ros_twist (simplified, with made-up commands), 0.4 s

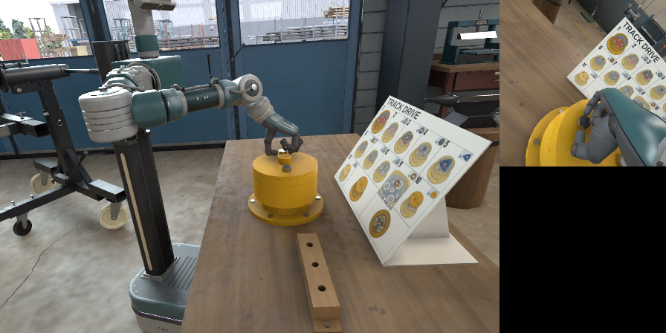R 543 -172 130, -1 -1 -100, 90 44 -2, 17, tips 17 25 106, 17 69 108, 6 44 74, -10 40 66, -21 39 60. Base. Camera 687 -963 453, -27 87 -40, 96 27 -6

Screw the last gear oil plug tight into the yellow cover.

twist: {linear: {x: -0.001, y: 0.004, z: 0.004}, angular: {x: 0.02, y: 0.00, z: 1.61}}
gripper: {position: 0.010}
thumb: {thumb_x: 0.003, thumb_y: 0.013, thumb_z: 0.000}
index: {index_x: 0.001, index_y: -0.013, index_z: 0.000}
middle: {middle_x: 0.000, middle_y: 0.000, middle_z: 0.000}
ring: {ring_x: 0.000, ring_y: 0.000, ring_z: 0.000}
little: {little_x: 0.000, little_y: 0.000, little_z: 0.000}
cmd_vel: {linear: {x: 0.000, y: 0.000}, angular: {z: 0.000}}
